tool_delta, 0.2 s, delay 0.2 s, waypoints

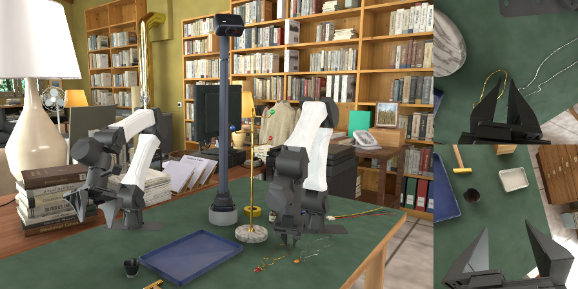R -306 339 808, -4 81 -58, -68 -45 -58, 75. L 209 449 904, 0 100 0, 95 0 -33, 19. Camera 466, 0 18 98, 100 1 0

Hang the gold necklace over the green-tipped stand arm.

L499500505500499500500
